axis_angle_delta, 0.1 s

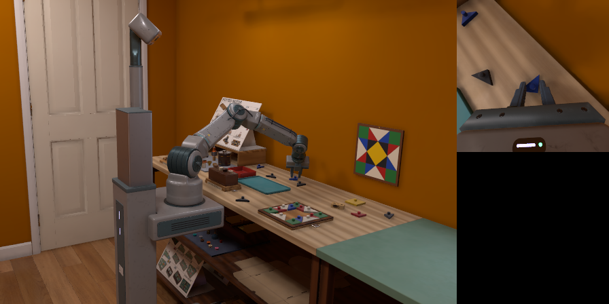R 761 139 28, 33 46 -83, 81 -59 0, 28. Base. Camera -696 -1499 604, 53 82 -21, 85 -53 2

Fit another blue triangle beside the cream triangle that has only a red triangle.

position: 0.0 0.0 0.0; gripper: 0.0
base: 0.0 0.0 0.0
